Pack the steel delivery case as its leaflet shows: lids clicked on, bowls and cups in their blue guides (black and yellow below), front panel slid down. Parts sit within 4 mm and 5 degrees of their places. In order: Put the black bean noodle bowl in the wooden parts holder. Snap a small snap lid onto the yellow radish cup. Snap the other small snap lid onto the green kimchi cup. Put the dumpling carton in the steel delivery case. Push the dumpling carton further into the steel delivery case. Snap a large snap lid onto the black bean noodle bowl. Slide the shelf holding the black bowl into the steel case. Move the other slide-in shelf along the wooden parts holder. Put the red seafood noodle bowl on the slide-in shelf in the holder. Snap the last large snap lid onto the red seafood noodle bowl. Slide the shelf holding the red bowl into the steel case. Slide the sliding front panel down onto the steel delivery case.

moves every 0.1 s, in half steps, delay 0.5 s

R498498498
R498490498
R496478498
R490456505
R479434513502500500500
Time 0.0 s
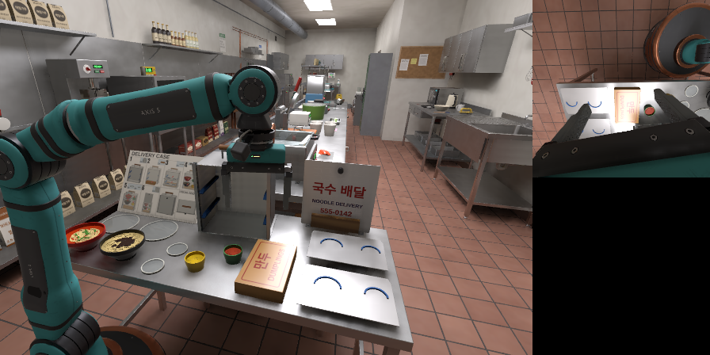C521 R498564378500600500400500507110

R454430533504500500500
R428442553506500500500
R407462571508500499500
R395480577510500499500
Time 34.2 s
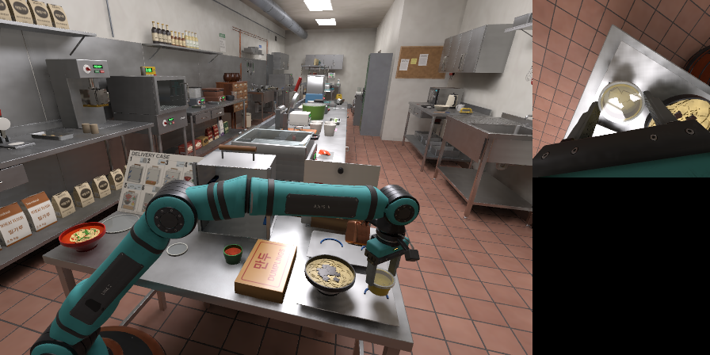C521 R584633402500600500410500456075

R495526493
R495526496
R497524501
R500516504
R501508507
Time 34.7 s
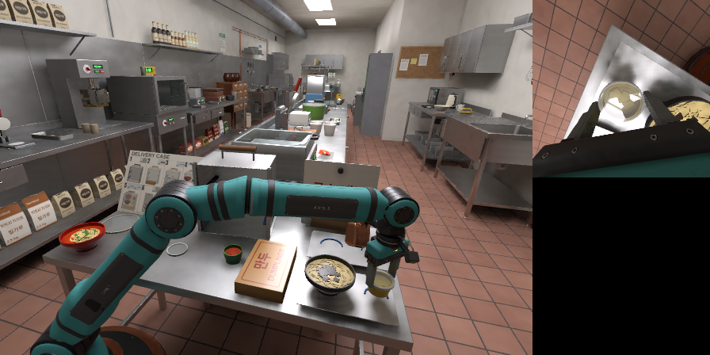C521 R584634402500600500410500456075

hold
hold
hold
hold
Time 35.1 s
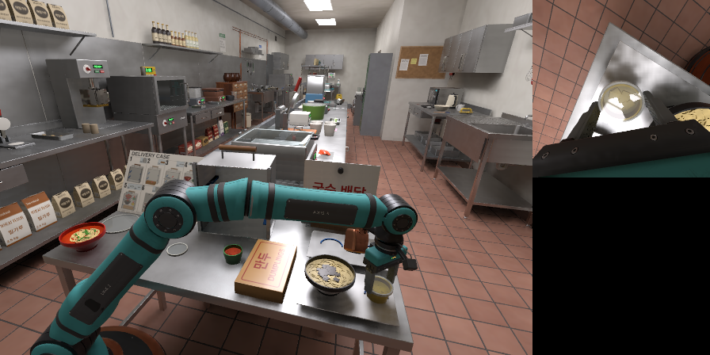C521 R584639402500600500410500456075

hold
hold
R496496498
hold
hold
hold
R498498499500500500513
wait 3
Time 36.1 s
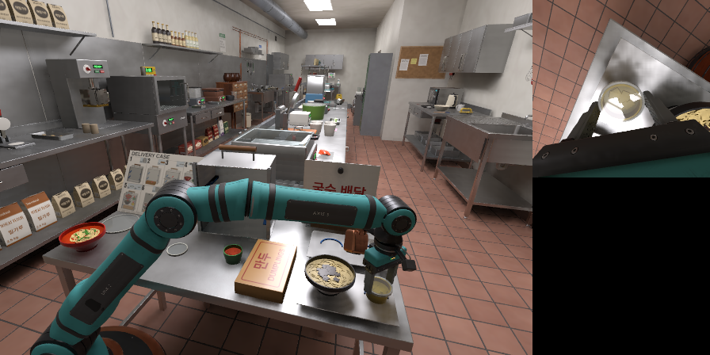C521 R584640403500600500410500456075

hold
hold
R498484499
R496468498
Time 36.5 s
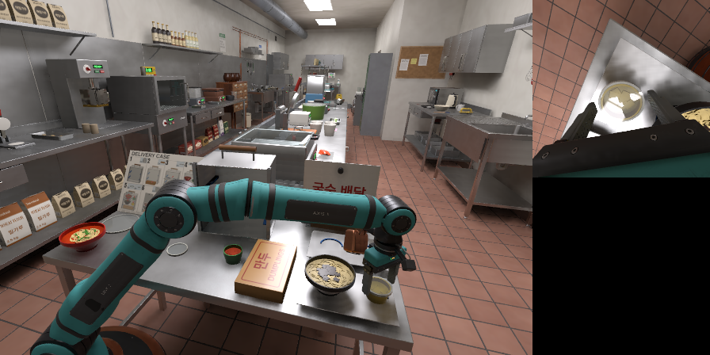C521 R584640403500600500410500456088

R491446500
R480428504500500500508
R453420515
R423422525
R396438536
R379458544
R369482545
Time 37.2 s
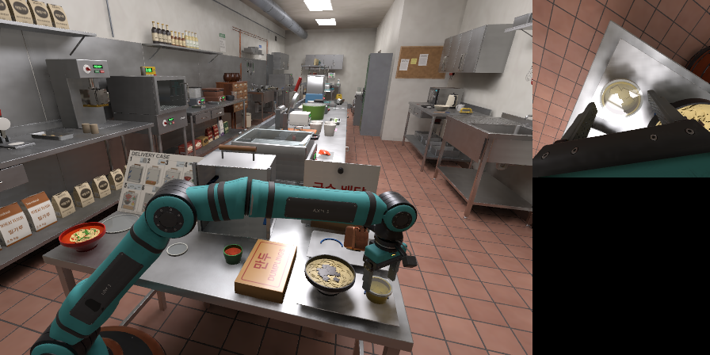C521 R584636403500600500410500456088

R367496545
R365506546
R366512547
R366516547
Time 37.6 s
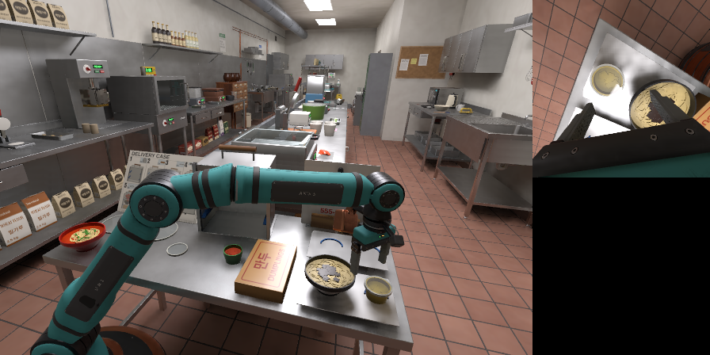C521 R573624407500600500410500456096

R367518547
R367520545
R369520546
R369520546
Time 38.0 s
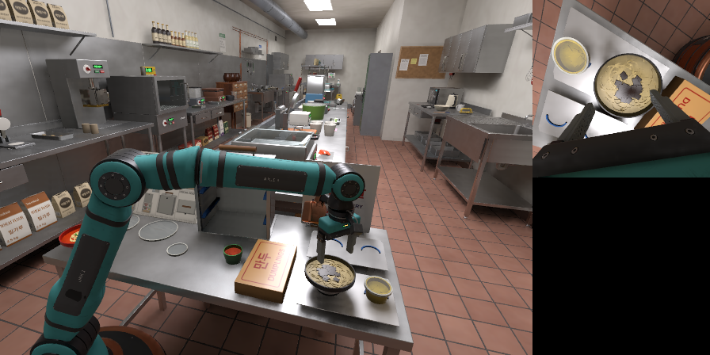C521 R548623416500600500410500456096

R368518548
R367516547
R367516547500500500500
R367514547
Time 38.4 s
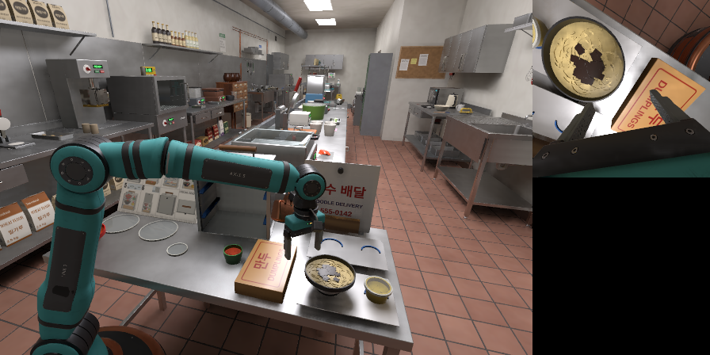C521 R529626423500600500410500456096

R368514550
R368512548
R369512548
R367510547
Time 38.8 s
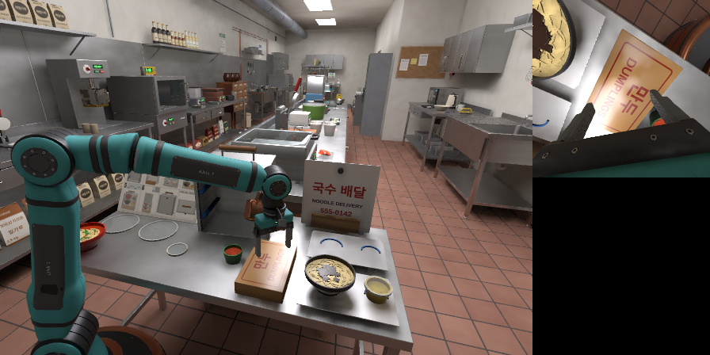C521 R506630431500600500410500456096

R367510547
R367508547
R369508548
R368510550
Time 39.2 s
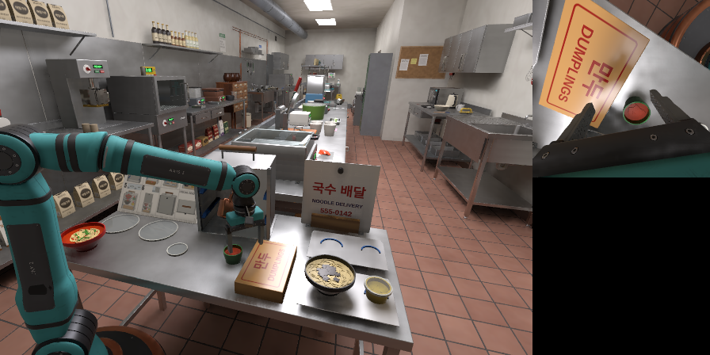C521 R484633440501600499410500456096

R368510550
R369512548
R371514547
R385516543
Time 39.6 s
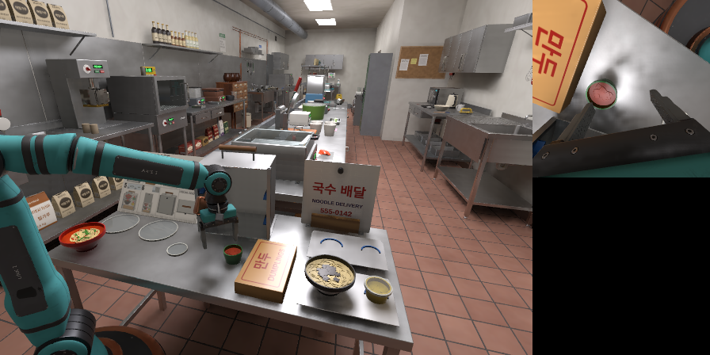C521 R461635448501600499410500456096

R403516536
R433518524
R460518514
R484514506
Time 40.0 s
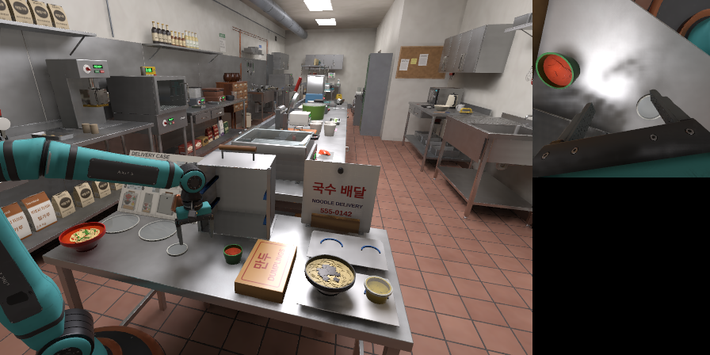C521 R439637457501600499410501456096

R495506502
hold
hold
hold
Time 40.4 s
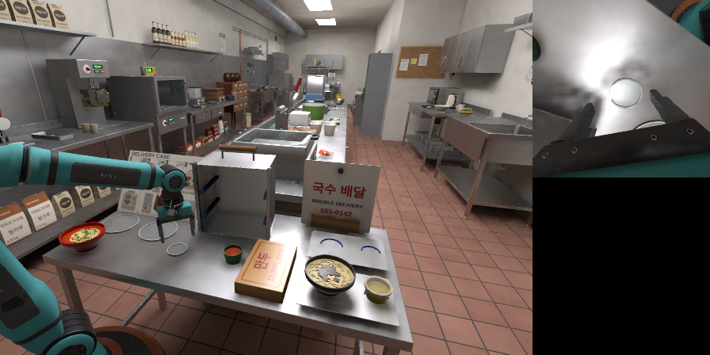C521 R422641463501600499410501456096

hold
hold
R501500498
hold
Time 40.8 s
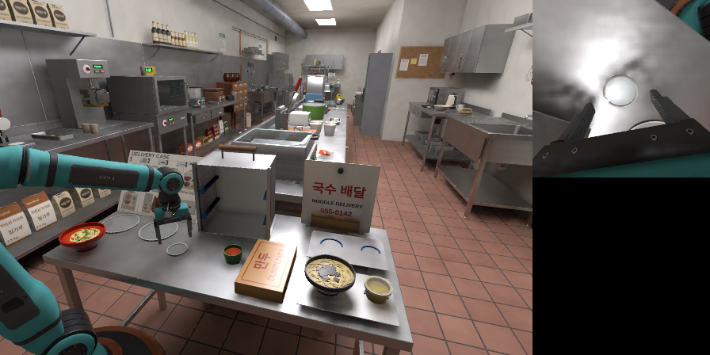C521 R420643464500600500410500456096

hold
R500498500
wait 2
R501508498
R500518500
R500532500
R500540500
R500540500
R500538500
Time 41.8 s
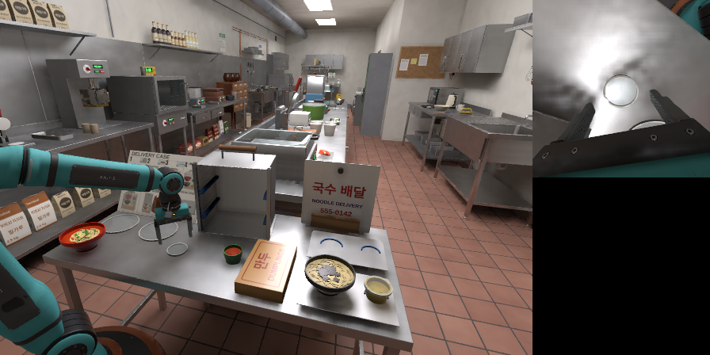C521 R420643464500600500410500456096

R498532499
R501526498
R499516497
hold
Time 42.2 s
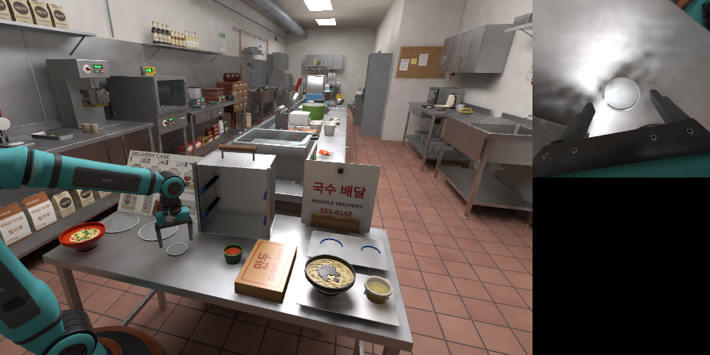C521 R420648464500600500410500456096

hold
hold
R500498500500500500460
R500498500500500500460
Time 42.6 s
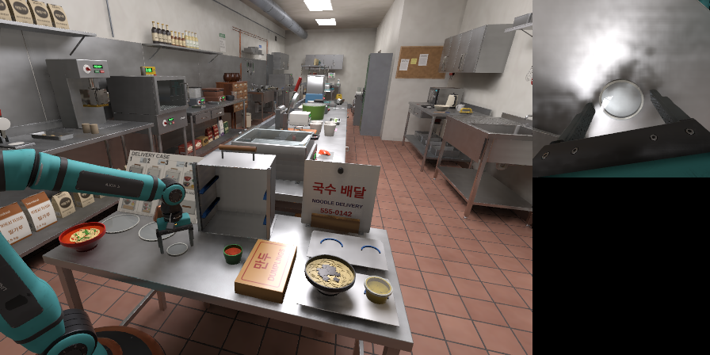C521 R420654465500600500410500456096

R501498498500500500460
R499498497500500500490
R499498497500500500490
R498498499500500500490
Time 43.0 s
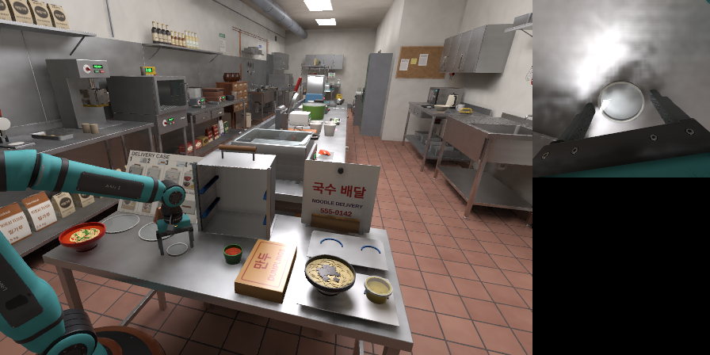C521 R420655465500600500410500456089

hold
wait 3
R501488498
R505476498
R516462494
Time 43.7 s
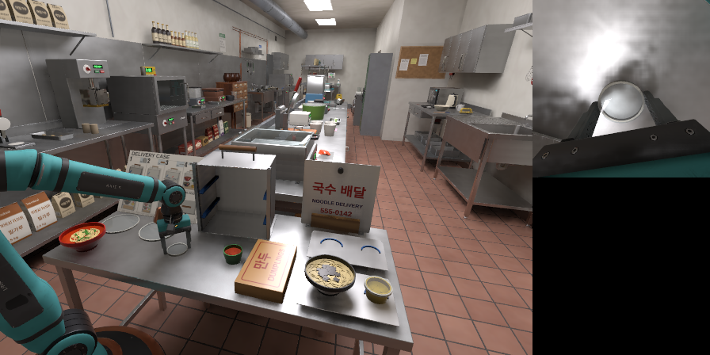C521 R420655465500600500410500456075

R533456491
R560452487
R585454481
R603454474500500500500
R615456469
R619458464
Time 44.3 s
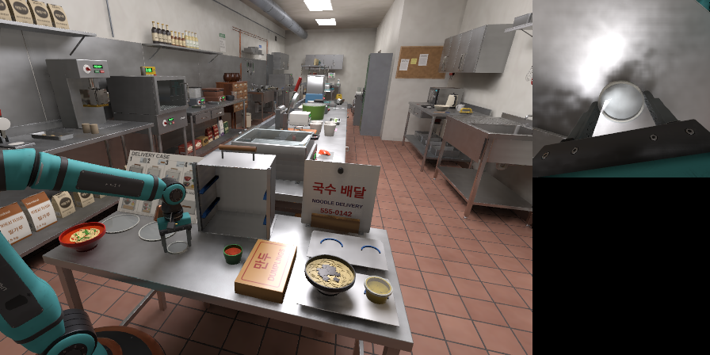C521 R422651464500600500410500456075

R623462462
R626466461
R625472463
R614482467
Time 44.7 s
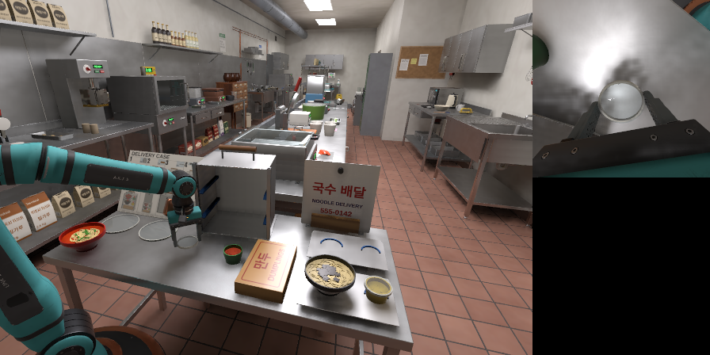C521 R436643461499600500410500456075

R601492471
R570504479
R542512487
R518510495
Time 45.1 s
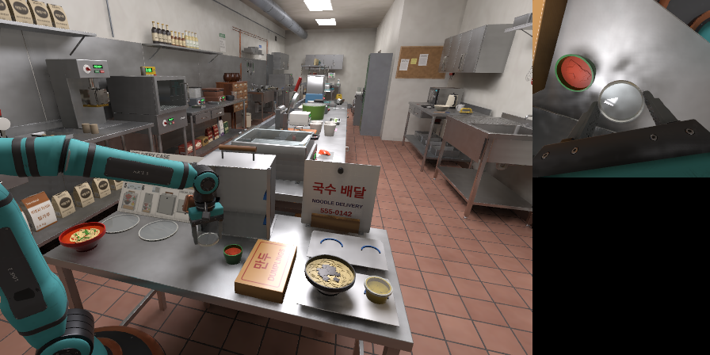C521 R454638456499600501410500456075

hold
hold
hold
hold
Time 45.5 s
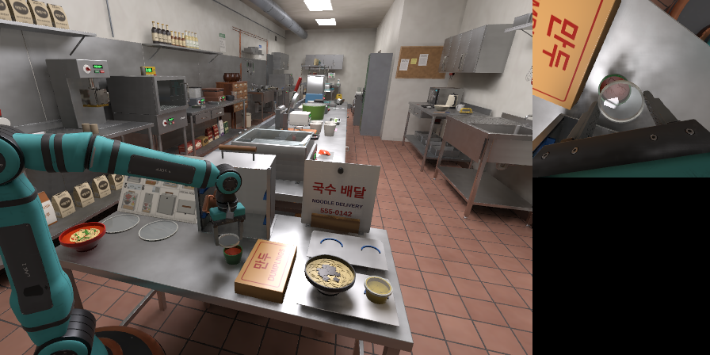C521 R472636451499600500410499456075

hold
hold
R496498498
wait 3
R498504499
R498512499
R498522499
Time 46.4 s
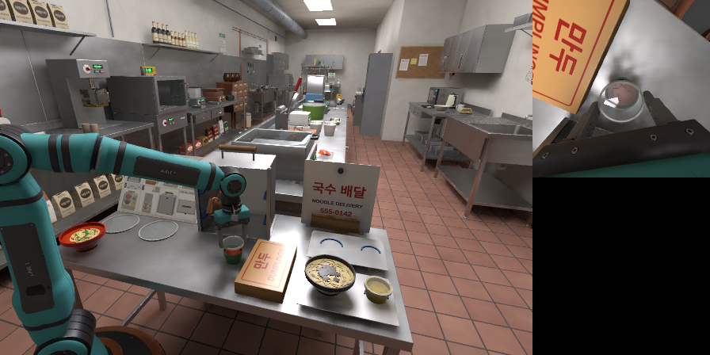C521 R474638451500600500410500456075

R498528499
R498528499
R496524498
R496520498
R498518499
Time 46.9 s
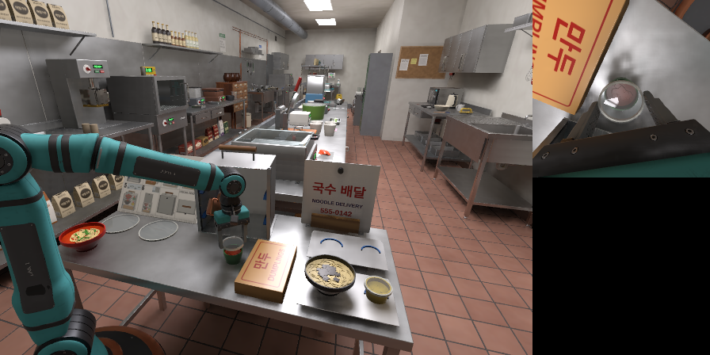C521 R474639451500600500410500456075

R498516499
R498514499
R498512499
hold
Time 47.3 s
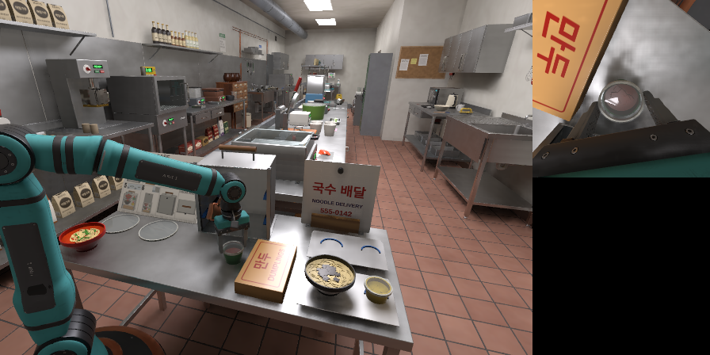C521 R474644451500600500410500456075

hold
R499502497
R499494497
R498478499
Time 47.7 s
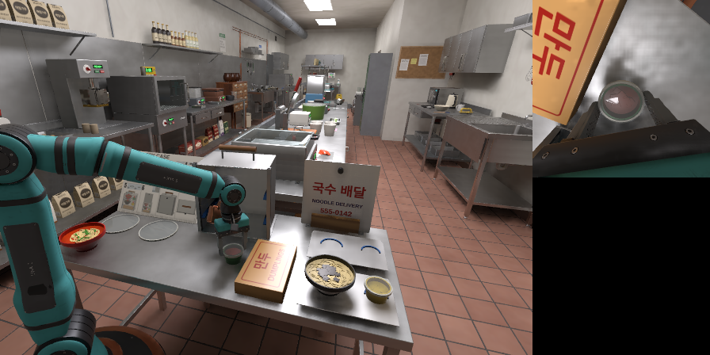C521 R474646451500600500410500456075

R498462499
R496456498
R497464496
R499478497
R498488499
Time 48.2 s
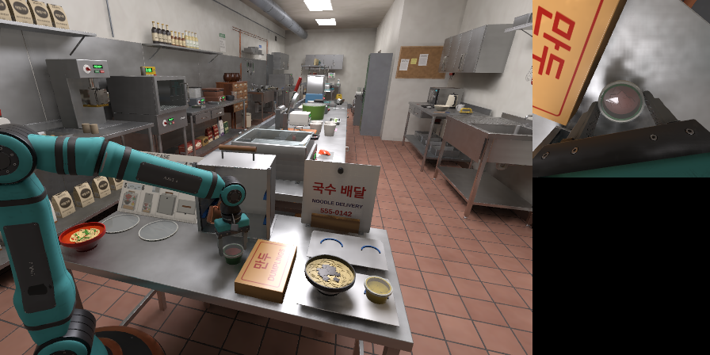C521 R474646451500600500410500456075

hold
hold
hold
R498496499
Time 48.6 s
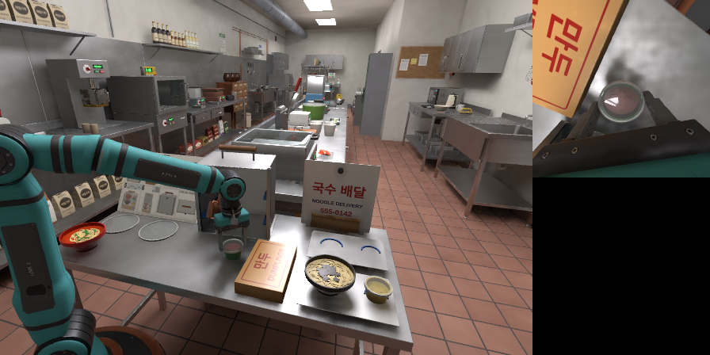C521 R474641451500600500410500456075

R498496504 B498500500
R498496508 B495499500
R498496514 B493499500
R498498519 B491499500
R495498524 B489498500
